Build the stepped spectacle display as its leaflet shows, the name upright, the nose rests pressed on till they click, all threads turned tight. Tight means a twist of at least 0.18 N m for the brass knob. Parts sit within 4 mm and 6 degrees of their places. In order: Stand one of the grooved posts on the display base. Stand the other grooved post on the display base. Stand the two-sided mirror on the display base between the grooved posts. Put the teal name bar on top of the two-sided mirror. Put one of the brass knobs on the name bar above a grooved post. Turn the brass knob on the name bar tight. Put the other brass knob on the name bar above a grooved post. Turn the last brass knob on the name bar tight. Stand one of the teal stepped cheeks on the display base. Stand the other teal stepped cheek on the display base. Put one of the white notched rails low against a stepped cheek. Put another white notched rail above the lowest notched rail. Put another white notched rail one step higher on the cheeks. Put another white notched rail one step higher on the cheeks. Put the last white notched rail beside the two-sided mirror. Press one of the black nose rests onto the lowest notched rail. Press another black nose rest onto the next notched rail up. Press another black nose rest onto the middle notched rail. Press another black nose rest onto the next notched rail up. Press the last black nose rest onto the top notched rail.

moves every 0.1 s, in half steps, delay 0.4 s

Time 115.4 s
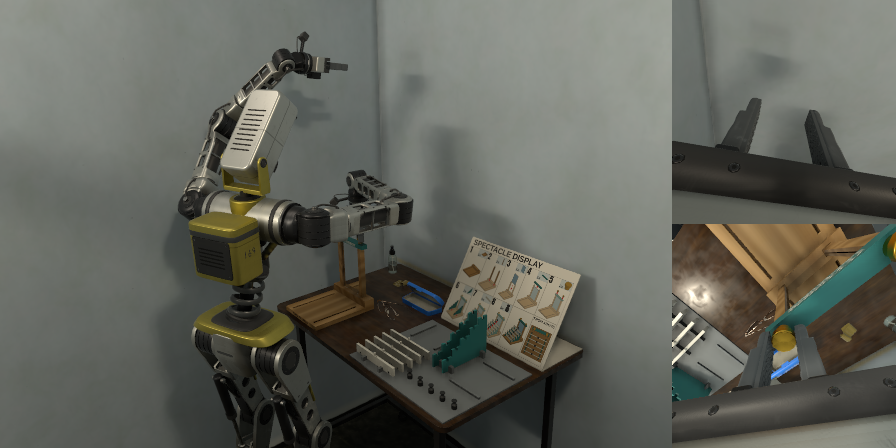C520 R510691736500600500510500600024e538641670 L502545759582517555556500417048e404584734

R500504500500608500500
R502504500500608500500
R500504500500608500500e500502500
R500504500500608500500
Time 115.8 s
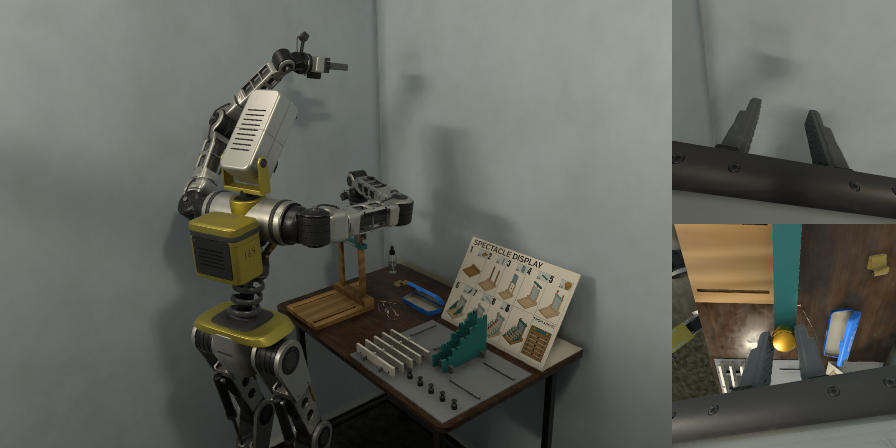C520 R510691736500600500580500560024e538642670 L502545759582517555556500417048e404583734

R500504500500608500500
R500504500500608500500
R500504500500608500500e500502500
R500504500500608500500
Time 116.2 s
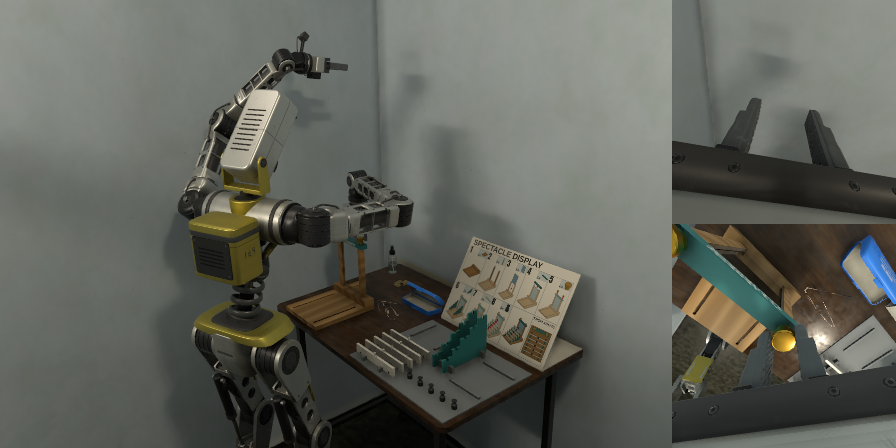C520 R510691736500600500598500481024e538643670 L502545759582517555556500417048e404584734

R502504500502608500500
R502504500502608500500
R500504500500608502500e500502500
R500504502500608502500
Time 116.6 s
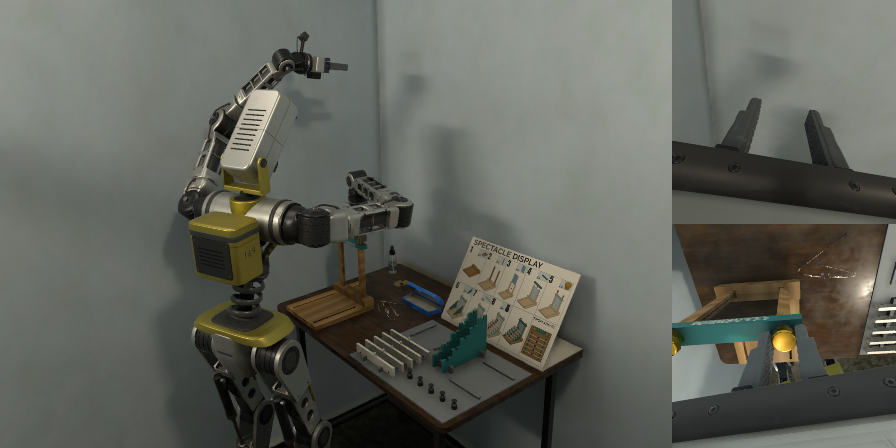C520 R510691736500600500552500415024e538644670 L502545759582517555556500417048e404584734

R500504502502600500500
R500504500502562500500
R500504500500522500500
hold
